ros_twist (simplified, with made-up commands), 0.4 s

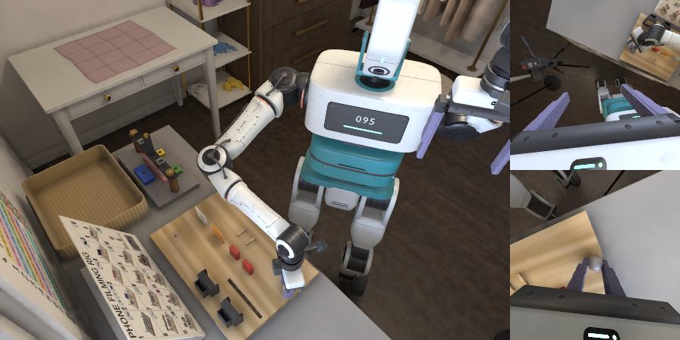R 469 -101 40, 0 0 -100, 88 48 0, 33. L 325 183 536, 0 0 -100, 0 -100 0, 128. Base. Camera 915 -40 1052, -63 -22 -75, -32 95 -1

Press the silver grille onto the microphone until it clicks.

right_twist: {linear: {x: -0.014, y: -0.028, z: 0.094}, angular: {x: 0.00, y: 0.00, z: 0.00}}
right_gripper: {position: 0.023}
left_twist: {linear: {x: 0.000, y: 0.000, z: 0.000}, angular: {x: 0.00, y: 0.00, z: 0.00}}
left_gripper: {position: 0.128}
cmd_vel: {linear: {x: 0.000, y: 0.000}, angular: {z: 0.000}}
